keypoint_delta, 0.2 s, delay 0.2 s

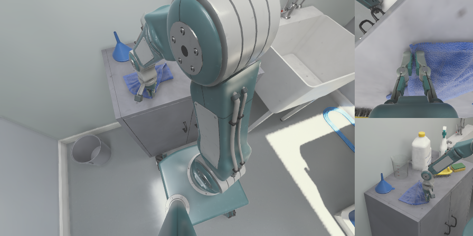R -114 547 385, 0 100 1, -97 0 24, 3. Camera 1461, 0 90 44, 100 0 0

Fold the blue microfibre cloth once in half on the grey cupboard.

R497485501495499500504499500
